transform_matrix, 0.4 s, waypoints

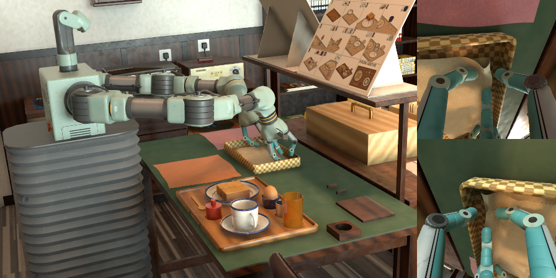R 688 -308 35, 39 11 -91, -79 55 -28, 32, tips 0 -24 146, 21 12 146, -21 12 146. L 690 -136 35, 38 -13 -91, 83 49 28, 32, tips 0 24 147, 21 -12 146, -21 -12 146. Base. Camera -201 -2000 702, 32 90 -30, 93 -36 -6
right matrix: -0.471 -0.790 0.392 0.688 -0.830 0.548 0.106 -0.308 -0.299 -0.275 -0.914 0.035; gripper: 0.032; thumb: 0.000 -0.024 0.146; index: 0.021 0.012 0.146; middle: -0.021 0.012 0.146
left matrix: -0.413 0.826 0.383 0.690 0.862 0.490 -0.126 -0.136 -0.292 0.278 -0.915 0.035; gripper: 0.032; thumb: 0.000 0.024 0.147; index: 0.021 -0.012 0.146; middle: -0.021 -0.012 0.146
base: 0.000 0.000 0.000

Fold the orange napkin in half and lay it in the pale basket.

right matrix: -0.480 -0.799 0.361 0.644 -0.826 0.551 0.119 -0.307 -0.294 -0.242 -0.925 0.088; index: 0.022 0.013 0.146; middle: -0.020 0.012 0.146
left matrix: -0.412 0.836 0.362 0.647 0.863 0.486 -0.139 -0.134 -0.292 0.255 -0.922 0.088; middle: -0.022 -0.013 0.146
